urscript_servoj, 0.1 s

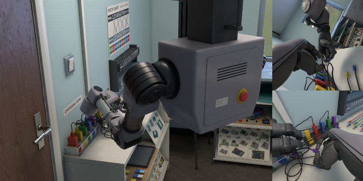R joints 32 -11 71 16 -58 26, 686 -64 88, 10 67 -74, 98 -19 -5, 1, tips 15 34 108, 22 55 109, 5 44 65, -12 41 58, -27 39 52. L joints 33 -10 75 59 -64 -92, 672 -15 142, 58 -46 -67, -3 81 -58, 22, tips 20 -29 124, 22 -65 125, 5 -66 125, -11 -32 67, -26 -32 61. Torso joints 457. Base. Camera -713 730 785, 79 -50 -34, -54 -84 -3
servoj([0.5634, -0.1978, 1.2365, 0.2874, -1.0112, 0.4488]) # right
rq_move(253) # right
set_thumb([0.015, 0.034, 0.108]) # right
set_index([0.022, 0.055, 0.109]) # right
set_middle([0.005, 0.044, 0.065]) # right
set_ring([-0.012, 0.041, 0.058]) # right
set_little([-0.027, 0.039, 0.052]) # right
servoj([0.5679, -0.1771, 1.3067, 1.0312, -1.1186, -1.6024]) # left
rq_move(197) # left
set_thumb([0.020, -0.029, 0.124]) # left
set_index([0.022, -0.065, 0.125]) # left
set_middle([0.005, -0.066, 0.125]) # left
set_ring([-0.011, -0.032, 0.067]) # left
set_little([-0.026, -0.032, 0.061]) # left
set_torso([0.457])
set_base([0.000, 0.000, 0.0000])

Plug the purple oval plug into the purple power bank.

servoj([0.5815, -0.2025, 1.1794, 0.3347, -0.9517, 0.5500]) # right
rq_move(255) # right
set_thumb([0.016, 0.037, 0.107]) # right
set_index([0.021, 0.051, 0.107]) # right
set_middle([0.005, 0.044, 0.066]) # right
set_ring([-0.011, 0.041, 0.058]) # right
set_little([-0.027, 0.038, 0.053]) # right
rq_move(198) # left
set_thumb([0.021, -0.029, 0.124]) # left
set_ring([-0.011, -0.033, 0.067]) # left
set_little([-0.026, -0.033, 0.060]) # left
set_base([0.000, 0.000, -0.0001])
